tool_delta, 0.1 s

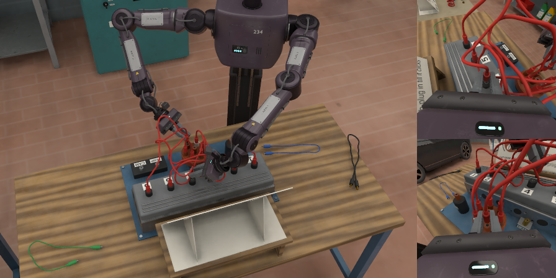R -82 1440 1256, 76 44 -47, -53 0 -85, 14. L -46 1396 1032, -77 62 16, 20 0 98, 14. Base. Camera 1590, 1 76 65, 100 -1 0

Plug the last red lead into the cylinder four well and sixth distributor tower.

R500500500500500500486 L500500500500500500486 B500500500
